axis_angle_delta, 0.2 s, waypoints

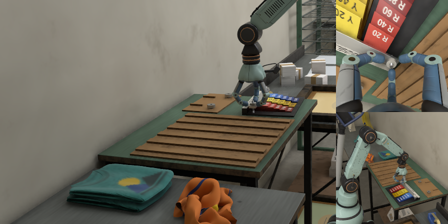R 395 32 36, -2 0 -100, -8 100 0, 35, tips 0 -26 132, 22 12 132, -22 12 132. Base. Camera -210 1828 559, 45 -85 -27, -89 -45 -7

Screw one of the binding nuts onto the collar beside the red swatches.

position: 0.0 0.0 0.5; gripper: 3.5; thumb: 0.0 -0.1 0.0; index: 0.0 0.0 0.0; middle: 0.0 0.0 0.0
base: 0.0 0.0 0.0
